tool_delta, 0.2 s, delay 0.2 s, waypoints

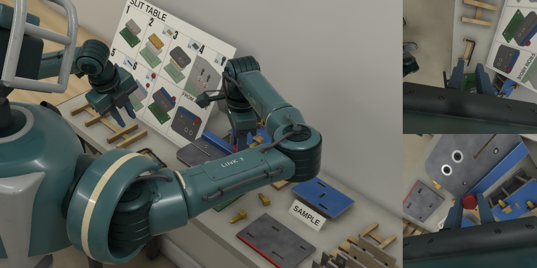R 89 939 1132, 1 100 0, -19 0 98, 27. L -181 918 1218, 25 94 21, 73 -33 60, 22. Base. Camera 1070, 0 62 78, 100 0 0

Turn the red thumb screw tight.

R500500500500500520492 L499500500501500500500 B500500500
